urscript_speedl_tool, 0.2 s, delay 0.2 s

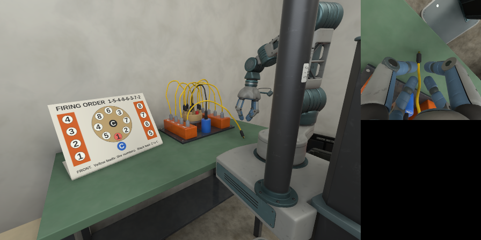R 330 234 824, -14 99 -4, -86 -14 -50, 26, tips 0 -23 157, 22 0 157, 0 22 157, -22 0 157. Base. Camera 355, -1 27 96, 100 5 0

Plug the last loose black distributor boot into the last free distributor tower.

speedl(in_tool([-0.004, 0.007, 0.101, 0.00, 0.00, 0.00]), a=5)
rq_move(214)
set_thumb([0.000, 0.000, 0.000])
set_index([0.000, 0.000, 0.000])
set_middle([0.000, 0.000, 0.000])
set_ring([0.000, 0.000, 0.000])
set_base([0.000, 0.000, 0.00])
